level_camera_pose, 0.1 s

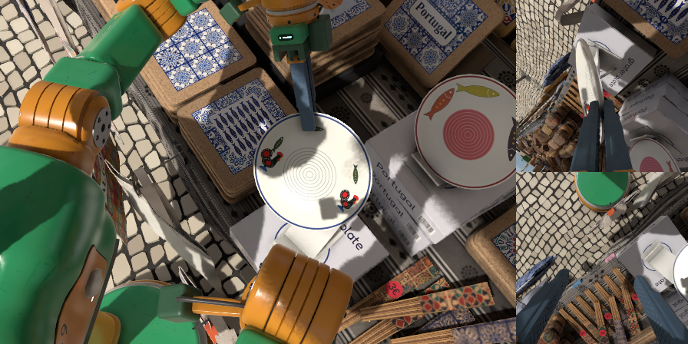R 30 528 49, 0 100 0, 20 0 98, 80. L 83 583 333, 21 80 -56, 33 48 81, 5. Camera 1600, 2 92 40, 100 -2 0
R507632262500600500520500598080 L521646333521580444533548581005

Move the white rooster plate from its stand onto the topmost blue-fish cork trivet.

L516647339528576442520555581000
